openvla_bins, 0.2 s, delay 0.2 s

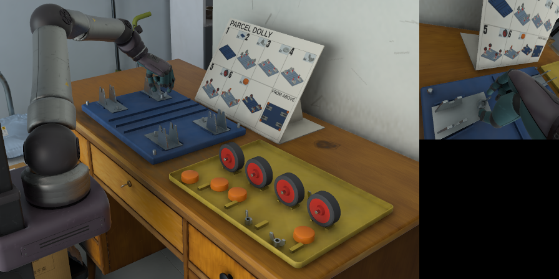R -158 -169 1703, 3 81 58, 99 7 -14, 20, tips 15 22 125, 15 71 125, 6 43 74, -10 41 66, -21 39 60. Base. Camera 661, 0 -90 -44

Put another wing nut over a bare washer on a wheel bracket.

157 134 105 126 120 124 23 128 134 126 129 122 126 128 128 127 128 128 127 128 128 128 128 128 128
